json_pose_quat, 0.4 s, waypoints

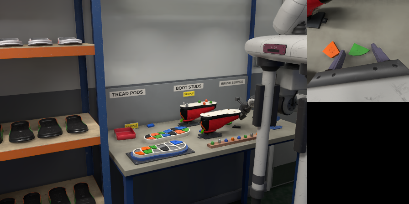R 798 -8 24, 57 42 -71, 60 -80 1, 78. Base. Camera -907 768 597, 96 -15 -23, -16 -99 -2
{"arm": {"position": [0.798, -0.008, 0.024], "rotation": [0.117, -0.876, -0.291, -0.365], "gripper": 0.078}, "base": [0.000, 0.000, 0.000]}

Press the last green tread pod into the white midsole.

{"arm": {"rotation": [0.116, -0.873, -0.299, -0.367], "gripper": 0.057}}
